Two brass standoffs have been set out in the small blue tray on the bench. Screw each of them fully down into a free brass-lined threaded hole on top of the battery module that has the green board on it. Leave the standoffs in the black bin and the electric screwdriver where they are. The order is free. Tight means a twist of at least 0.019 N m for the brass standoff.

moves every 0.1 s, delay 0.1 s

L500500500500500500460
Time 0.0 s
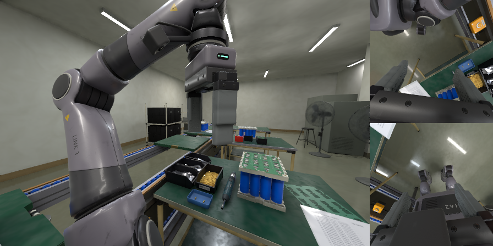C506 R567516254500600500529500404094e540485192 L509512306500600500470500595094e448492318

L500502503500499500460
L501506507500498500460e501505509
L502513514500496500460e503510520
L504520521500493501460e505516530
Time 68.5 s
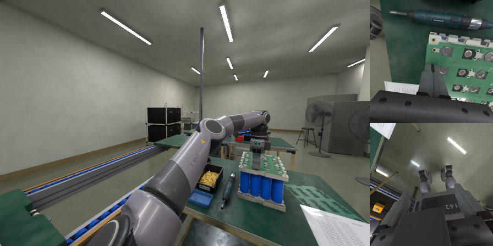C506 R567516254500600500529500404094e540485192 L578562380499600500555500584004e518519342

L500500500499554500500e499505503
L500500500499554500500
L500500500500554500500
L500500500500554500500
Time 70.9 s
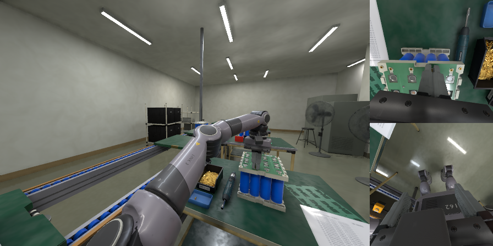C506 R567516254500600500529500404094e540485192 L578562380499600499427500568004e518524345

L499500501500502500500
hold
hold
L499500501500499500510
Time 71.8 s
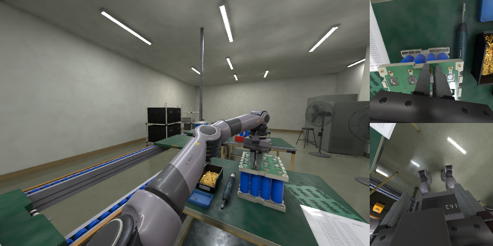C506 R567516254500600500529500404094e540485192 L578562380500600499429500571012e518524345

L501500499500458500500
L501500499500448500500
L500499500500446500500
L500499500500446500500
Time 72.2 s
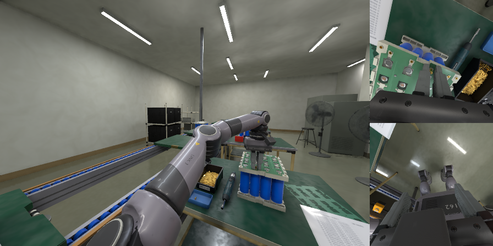C506 R567516254500600500529500404094e540485192 L578562380500600500404500526012e517524346

L500500500501446500500
L500500500501446501500e501501500
L500500500500445500500
L500501500500445500500
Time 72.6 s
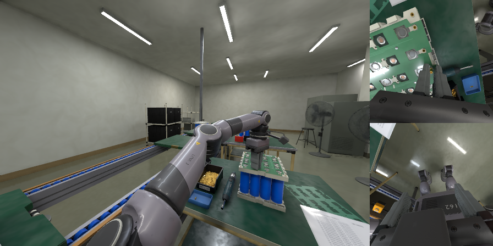C506 R567516254500600500530500404094e540485192 L578562380499600500420499440012e518523345

L500500500500446500500
L500500500500446500500
L500500500501446500500
L500500500501446500500
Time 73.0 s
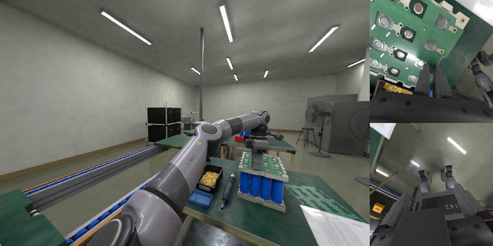C506 R567516254500600500529500404094e540485192 L578562380499600499478499403012e518523345

L500499500500446500500
L500500500500446500500e501501499
L500500500501446500500
L500500500500446500500
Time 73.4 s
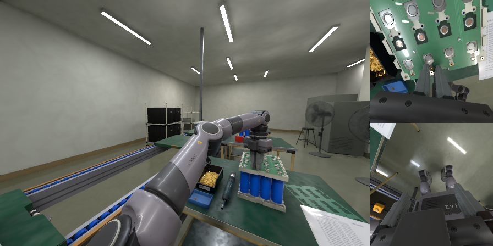C506 R567516254500600500529500404094e540484192 L578562380500600500563500422012e518521344

L500499500500446500500
L500500500500446501500
L500500500501446500500
L500500500501446500500e499499501
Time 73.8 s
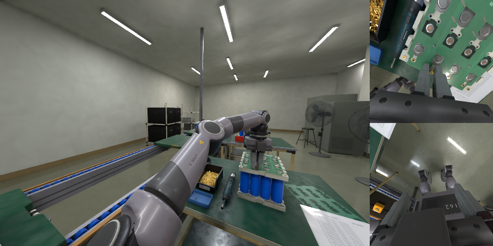C506 R567516254500600500529500404094e540485192 L578562380499600500600501492012e518520343

L500500500500446500500
L500501500500445500500
L500500500500446500500
L500499499500446500500
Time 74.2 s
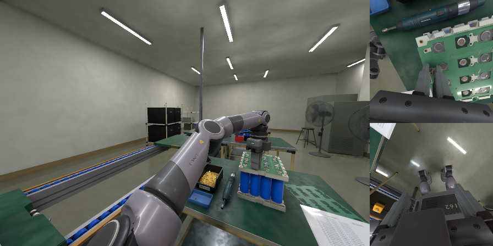C506 R567516254500600500529500404094e540485192 L578562380500600500575500566012e518520343

L500500500500449500500
L500500500500468500500
L500500500500489500500
hold
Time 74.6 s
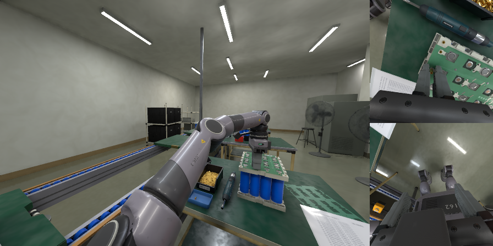C506 R567516254500600500529500404094e540485192 L578562380500600500526500597012e518519342

hold
L500500500500500500488
hold
hold
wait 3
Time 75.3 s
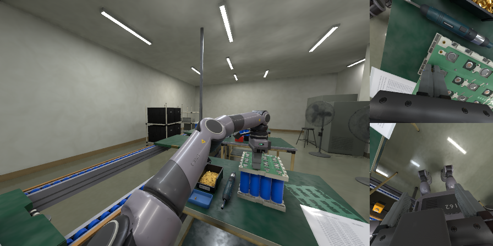C506 R567516254500600500529500404094e540485192 L578562380500600500526500597004e518519342

L500500500500512500500
L500500500500533500500
L500500500500549500500e500504504
L500500500500554500500
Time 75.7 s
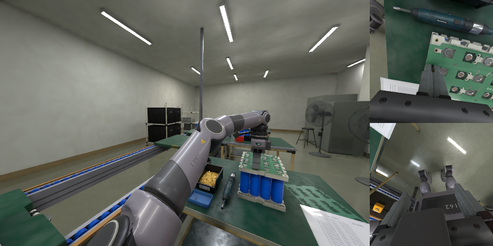C506 R567516254500600500529500404094e540485192 L578562380500600500547500588004e518519342

L500500500499554500500
L500500500500554500500
L500500500500554500500
L500500500499554500500
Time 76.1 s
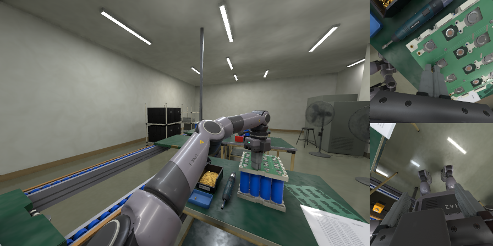C506 R567516254500600500529500404094e540485192 L578562380499600500596501528004e518520343

L500500500499554500500
L499500500500554500500e498504504
L499500500500554500500
L499500500499554500500
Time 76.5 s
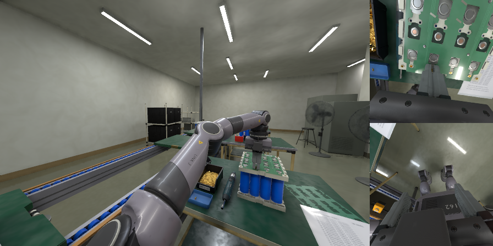C506 R567516254500600500529500404094e540485192 L578562380499600500587501450004e518521344

L499500500499554500500
L499500500499554500500
L499500500500554500500
L499500500500554500500
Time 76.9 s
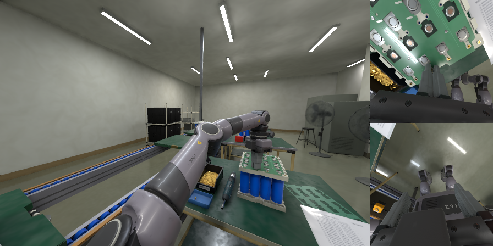C506 R567516254500600500529500404094e540485192 L578562380500600500515500401004e518522344

L499500500500554500500
L499500500500554501500e501505502
L499500500500554501500
L499500500499554500500
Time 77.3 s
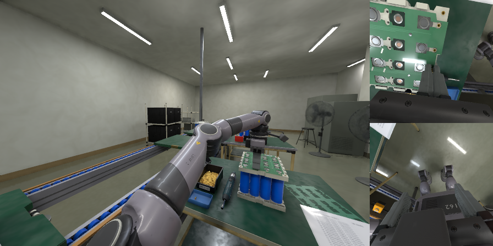C506 R567516254500600500529500404094e540485192 L578562380500600500447500415004e517523345

L499500501499554500500
L499500501500554500500
L499500501500554500500
L499500501500554500500
